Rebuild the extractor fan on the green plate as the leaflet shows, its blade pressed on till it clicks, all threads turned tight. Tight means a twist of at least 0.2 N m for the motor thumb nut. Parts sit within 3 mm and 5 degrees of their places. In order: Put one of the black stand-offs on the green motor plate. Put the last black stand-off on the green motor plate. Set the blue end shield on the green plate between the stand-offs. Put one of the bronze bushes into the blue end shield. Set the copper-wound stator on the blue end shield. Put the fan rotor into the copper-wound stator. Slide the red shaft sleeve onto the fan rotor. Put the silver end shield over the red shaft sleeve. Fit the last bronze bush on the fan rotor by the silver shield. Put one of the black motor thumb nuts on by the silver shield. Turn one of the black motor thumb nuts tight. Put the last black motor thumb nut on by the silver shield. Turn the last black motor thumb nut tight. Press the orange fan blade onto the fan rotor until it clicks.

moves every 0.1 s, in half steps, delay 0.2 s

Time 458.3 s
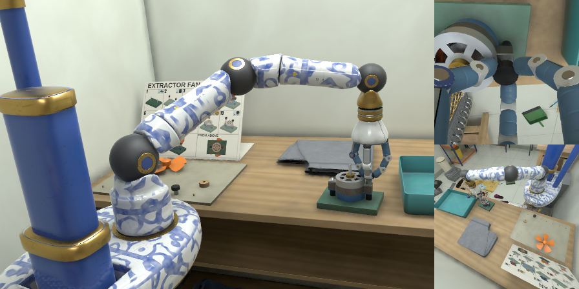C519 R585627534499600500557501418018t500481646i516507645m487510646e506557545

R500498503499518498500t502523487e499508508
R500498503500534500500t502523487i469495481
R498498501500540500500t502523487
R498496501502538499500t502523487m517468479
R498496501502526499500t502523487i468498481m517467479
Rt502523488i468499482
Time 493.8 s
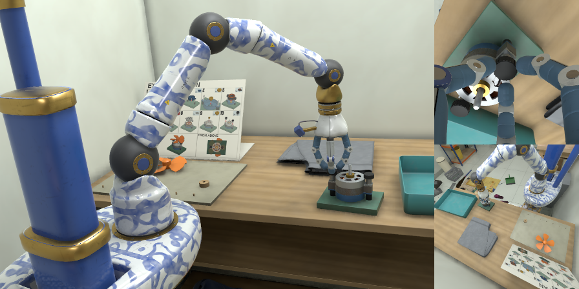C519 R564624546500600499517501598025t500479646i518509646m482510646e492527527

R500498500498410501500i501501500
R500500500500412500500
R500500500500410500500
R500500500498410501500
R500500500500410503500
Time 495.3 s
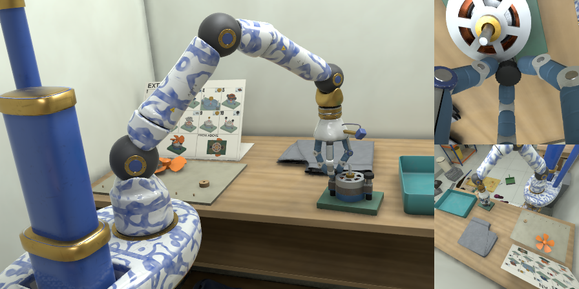C519 R564627546500600500402500480023t500482647i518511647m484509647e497527514

R500498500502600499500m507496496
R498498501499602498500t500507497i489495495m509495495
R498498501499602498500t500508497i488495495m510494495
R498498501502602499500t500509496i487495494
R498498501502604499500
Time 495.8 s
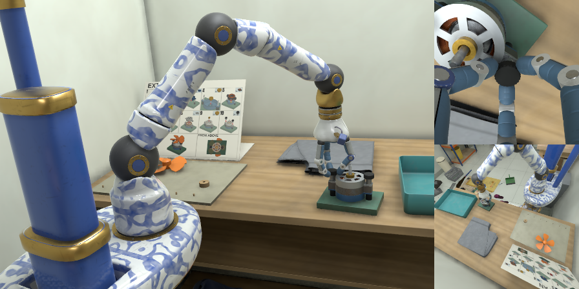C519 R564627546500600500414500551021t500482646i518509646m485509645e495527520

R498498501500602500500i488495495
R498498501500602500500
R498498501502602499500t500507497i491496496m508496496
R498498501500600497500t500502499i497499499m503499499
R497498503500596500500t500499500i501500500m500501500
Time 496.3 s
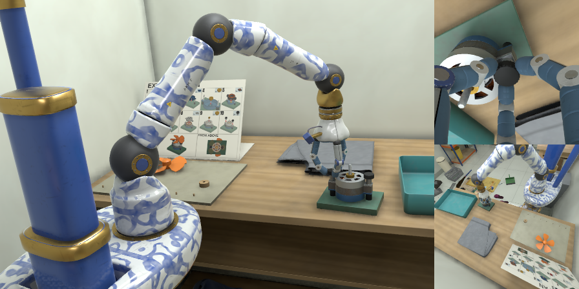C519 R564627545500600500496500600020t500482646i517509646m485508646e493528526

R497498503500560500500t500499500i501501500m499501500
R498498501500520500500t500499500i502501500
Ri501501500m500500499
R500500500
R500498500500496500500i499500500
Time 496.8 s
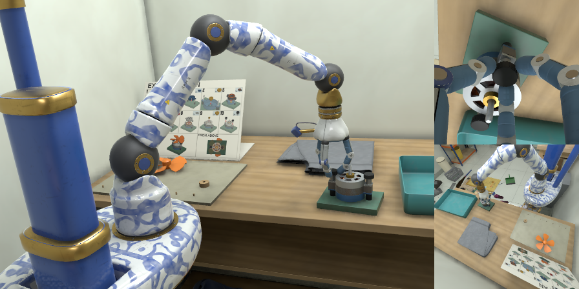C519 R564627546500600499558500582025t500479646i518509646m482510646e492528530

R500490500500484500500t500501499m501499499
R500484500500466500500
R500488500500442500500
R500496500498420501500
R500498500498412501500t500499501i501501501m498501501e504496486
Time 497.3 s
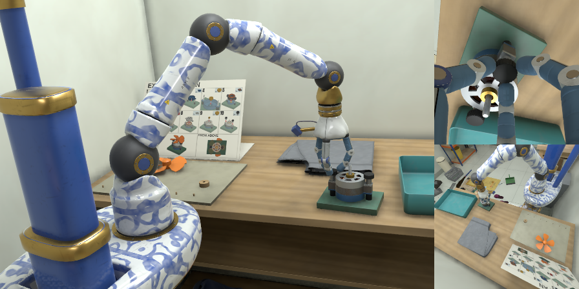C519 R564625546500600500546500589024t500479646i518509646m483509645e491527529

R500498500501410502500t500498501m498502501
R500500500501410502500i501502501
R502500499498410501500i501501500
R500500500498410501500i501501500
R500500500500410500500
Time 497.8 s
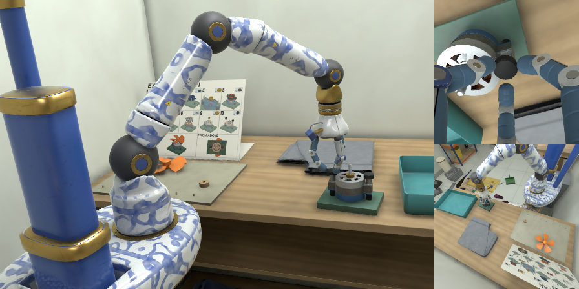C519 R564624546500600500466500594027t500478646i519510647m481511646e493526524

R499500498500410500500
R499500498498410501500
R500500500498410501500
R500500500501414502500
R500508500501434502500
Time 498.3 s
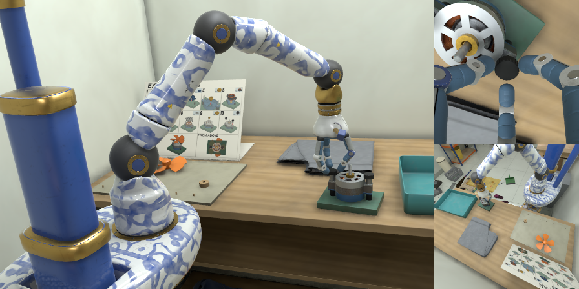C519 R564624546501600500406501535028t500478646i519511647m481511646e495526518

R500518500500456500500t500502500i498499500m501499500
R500514500500474500500t500505500i496498500m503498500
R500504500500488500500
R500498500500500500500t500504500i501500500m503498501
R501500502500512500500t500502499i497498498m502499499e502500496
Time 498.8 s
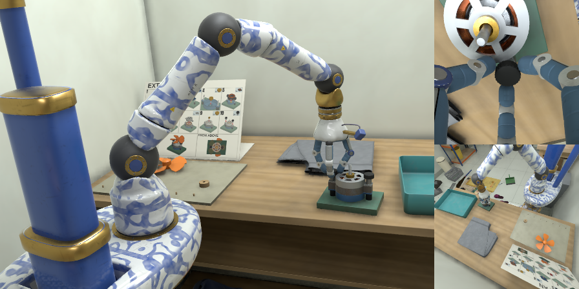C519 R564627546500600501402500480025t500480646i518511647m482510646e497527515

R500500500500548500500t500506497i491494496m506496497
R500500500502586499500t500507496i488493494m508495495
R500498500500600497500
R498498501499600498500t500508496i487494494m509494495
R498498501500602500500t500509496i486494494m510494495
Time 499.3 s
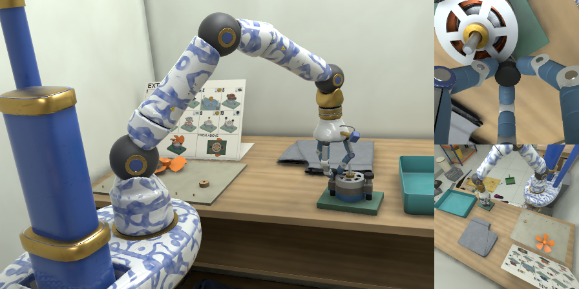C519 R564627546500600501401500515021t500482646i517509646m485509646e497527516

R500498500502602499500t500510495m511494494
R498498501502602499500
R498498501502602499500
R498498501499602498500
R498498501499602498500t500508497i490495496m508496496
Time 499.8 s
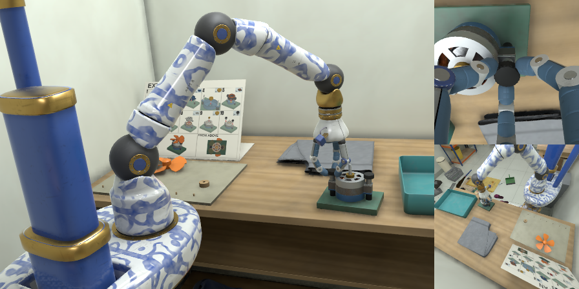C519 R564627545500600500457500590020t500482646i517509646m485508645e495527522

R500498503502602499500t500503499i497498499m503499499
R498498501502594499500t500499500i501500500m500501500
R498498501500560500500t500499500i501501500m499501500
Rt500499500i502501500m499501500
hold
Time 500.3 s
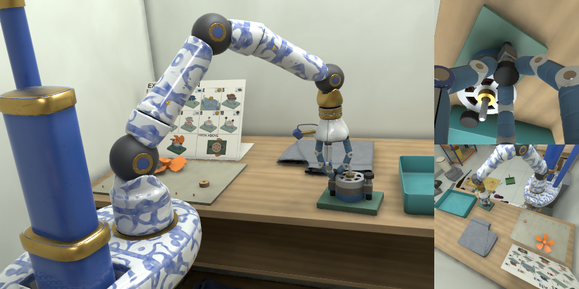C519 R564627545500600500549500587022t500480647i517509646m483509646e493527528

Rt500500499i501501500m500500499
R500498500500498500500
R500490500500484500500
R500482500500466500500
R500488500500442500500
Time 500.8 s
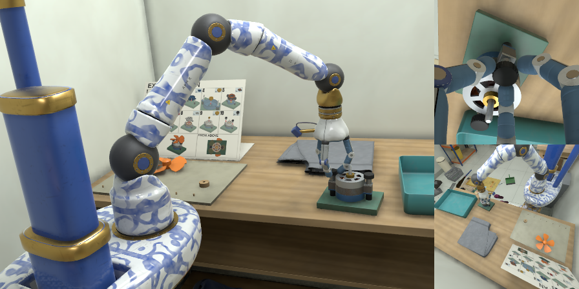C519 R564627546500600499555500583026t500479646i519510646m482510645e492528529

R500496500498420501500
R500500500498412501500t500499501i501501500m499501501
R500500500500410500500
R500498500501410502500m498501501
R500498500500410503500t500499500m499501501e504500486
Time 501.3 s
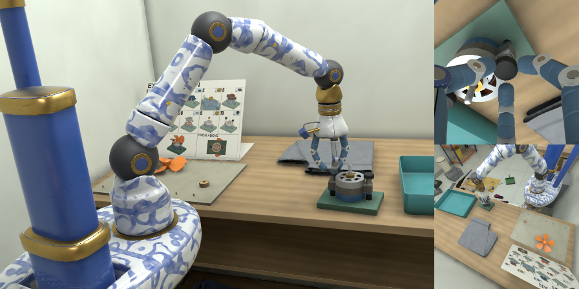C519 R564625546501600499492501600027t500478646i519510646m482510646e493526525

R500500500498412501500
R500500500500410500500
R502500499500410500500
R500500500498410501500
R498500501498410501500
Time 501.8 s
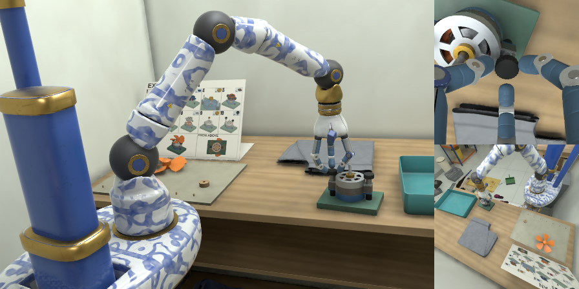C519 R564624546501600500419501558029t500477647i520511646m481511647e494526520

R500502500501414502500
R500510500501434502500
R500516500500456500500t500503500i498499500m503498500
R500512500500474500500t500505500i496498500m505497500
R500504500500488500500
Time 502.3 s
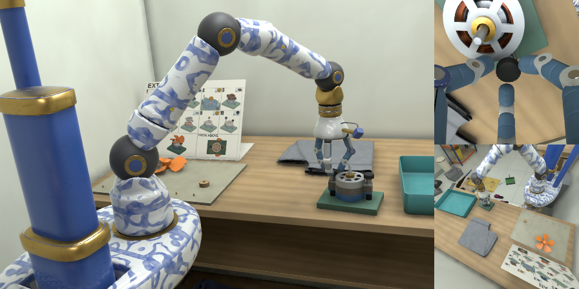C519 R564626546500600501401500488029t500477647i520511646m481511647e497527514

R500500500500500500500t500501499i498499499m502499499
R500500500500512500500t500503498i495497497m505497497
R500500500500548500500t500506497i490494495m509495495
R500500500500584497500
R500498500500600497500i490496496
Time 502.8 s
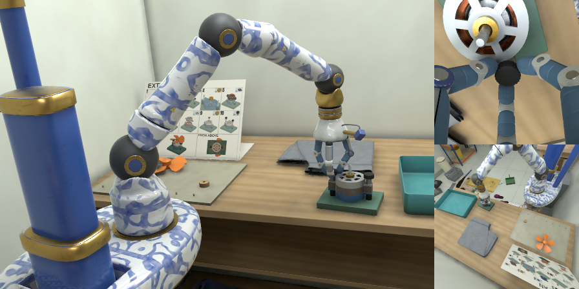C519 R564627546500600500401500488022t500481646i518510646m484509646e497527514

R500498500502602499500t500507497i489496495m509494495
R500498500500604500500t500508496i488495494m511493494
R500498500500602500500t500509496i487495494
R498498501502602499500
R498498501502602499500
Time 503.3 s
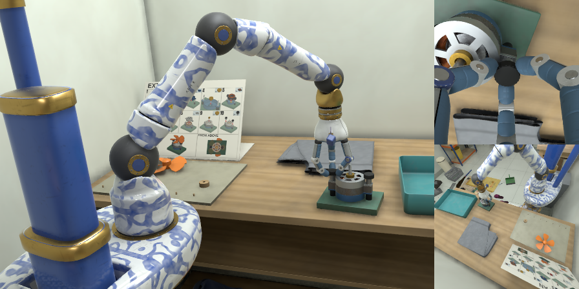C519 R564627546500600500433500574020t500482646i517509646m485508646e495527520

R498498501500602500500
R498498501499602498500t500507497i491497496m509495495e490504532
R498498501499602498500t500502499i497499499m503498499
R498498501502594499500t500499500i501500500m499500500
R498498501502558499500t500499500i501501500m499501500
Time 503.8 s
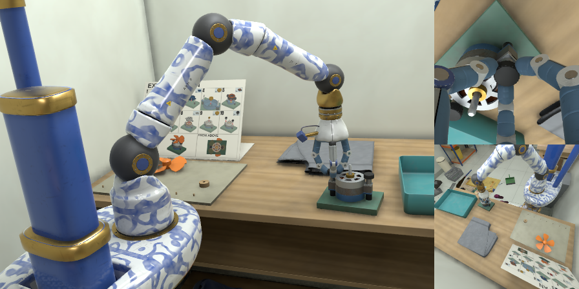C519 R564627545500600499525501597021t500481646i517509646m484508646e493527527

R498500501500520500500t500499500i501501500
R498500501i501501500
hold
R498498501500496500500
R500490500500484500500t500500499m501500499
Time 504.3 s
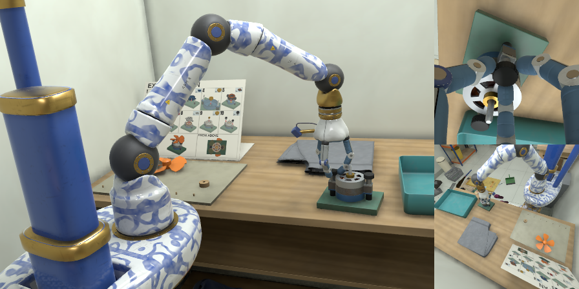C519 R564627546500600500557500582025t500479646i518510646m482509647e492528530

R500482500500466500500
R500486500498442501500t500501499i499500500
R500496500498420501500t500501500m499501500
R502500499500412500500t500500501i500501501m498502501
R500500497501410502500t500499501i501501501
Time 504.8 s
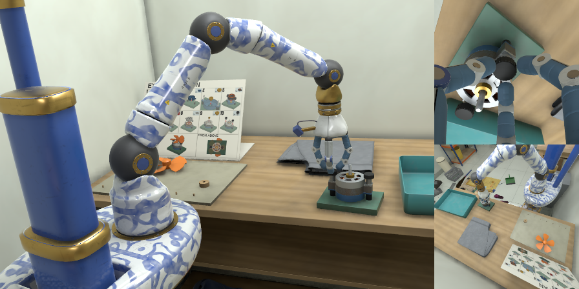C519 R564624546500600499526501597025t500479645i518510646m483509646e492527528

R500500500500410503500
R500500500498410501500t500499500i501501500m499501500
R500500500500410500500
R500498500500412500500
R500500500498410501500
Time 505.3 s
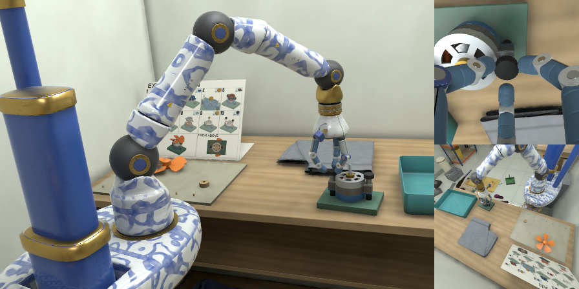C519 R564625546500600500443500582028t500478646i519511647m481511646e494526522

R500500500498410501500
R500500500501410502500
R500502500501414502500
R500510500500434500500e505504493
R500516500500456500500t500502500i498499500m502499500
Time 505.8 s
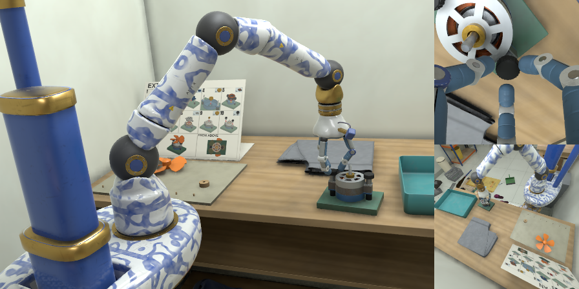C519 R564625546500600501401500511029t500478646i520511647m481511646e496526516

R500512500500474500500t500504500i496498500m504498500
R502504499500488500500
R500500500500500500500t500504500i501500500m504498500
R498500501500512500500t500501499i496497498m503498498
R500500500500548500500t500504498i491495496m507496496
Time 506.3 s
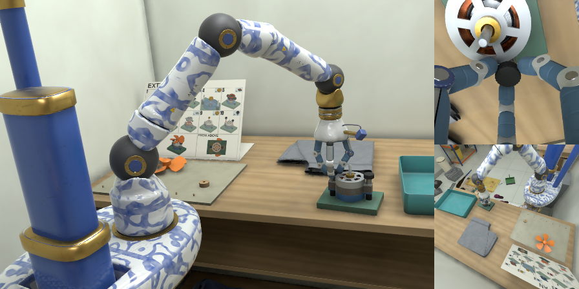C519 R564627545500600501402500479023t500481646i518511647m483510647e497527514

R500500500499584498500t500505497i489494495m508495496
R500498500500600497500t500506497m508495496
R500498500502602499500t500507497i488495495m509494496
R500498500502602499500t500508497i487495494m509494495
R498498501500602500500t500509496i486495493m510493494
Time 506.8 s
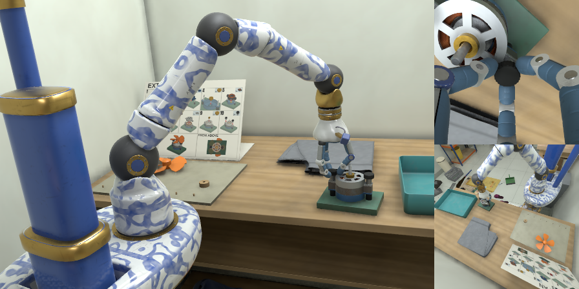C519 R564627546501600500410501543021t500482646i517509646m485509646e496527518

R498498501500602500500
R498498501500602497500i487495494
R498498501500604497500m510495494
R498498501500604500500t500507497i491496496m508496496
R498498501500602500500t500502499i497499499m503499499
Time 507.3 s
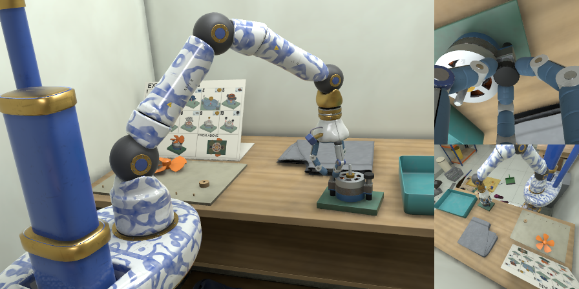C519 R564627545501600500485501599020t500482646i516509646m484508646e494527524

R498498501502594499500t500499500i501500500m500501500
R498498501500558500500t500499500i501501500m499501500
R498500501500520500500t500499500i502501500
R500500500
hold
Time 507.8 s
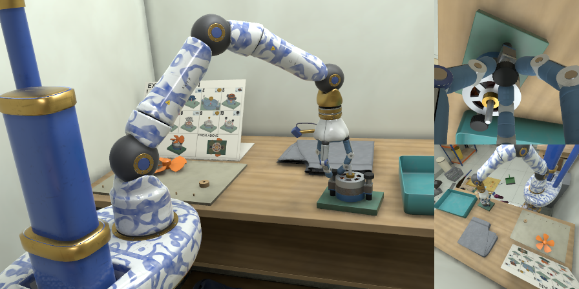C519 R564627546500600499557501582024t500479646i517509646m482510646e492528529

hold
R500490500500484500500t500500499
R500482500500466500500
R500486500498442501500t500501499e499494493
R500496500498420501500m499500500e504498489
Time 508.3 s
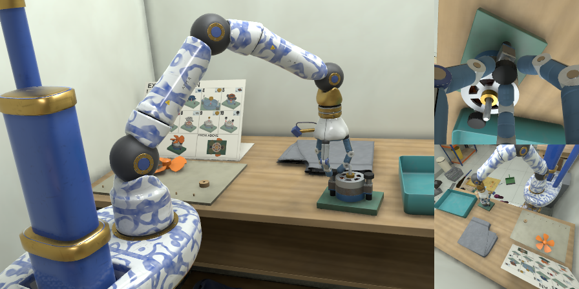C519 R564626546500600500550500587026t500478646i519510646m482510646e492528529

R500500500498412501500t500499501i500501500m498501500
R500500500501410502500i501501500
R500498500501410502500m499502500
R500500500500410500500
R500500500498410501500
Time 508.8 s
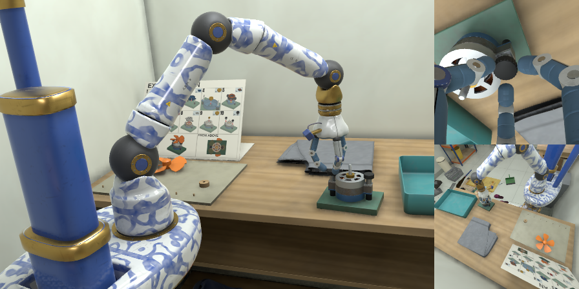C519 R564625546500600500475500597028t500478646i519511646m481510646e493526525

R500500500498410501500
R500500500500410500500t500499500
R500498500500408500500
R500500500498410501500
R500502500500416503500
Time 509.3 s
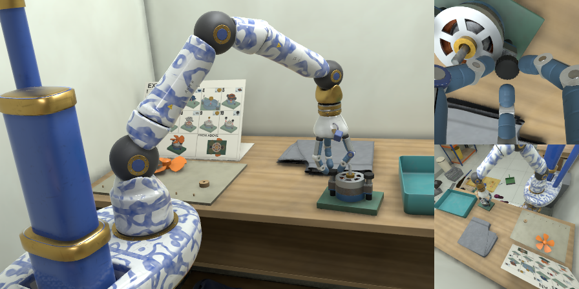C519 R564625546501600500410501543029t500477646i520511646m481511646e495526519

R500510500501434502500
R500516500500456500500t500502500i498499500m501499500
R500512500500474500500t500504500i496498500m503498500
R500504500500488500500t500504500
R500500500500498500500t500504500i501501500m503498500
